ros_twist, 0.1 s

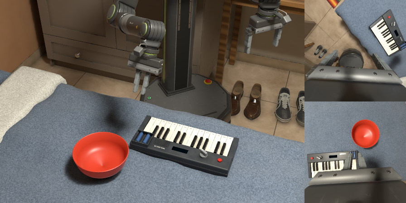R 552 -489 849, 24 -35 -90, -70 -71 8, 18. L 596 -34 935, 0 0 -100, 0 -100 0, 110. Camera 1656 -922 1749, -71 31 -63, 40 92 0

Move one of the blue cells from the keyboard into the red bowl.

right_twist: {linear: {x: -0.003, y: -0.004, z: -0.120}, angular: {x: 0.00, y: 0.00, z: 0.00}}
right_gripper: {position: 0.018}
left_twist: {linear: {x: -0.006, y: -0.002, z: -0.129}, angular: {x: 0.00, y: 0.00, z: 0.00}}
left_gripper: {position: 0.110}
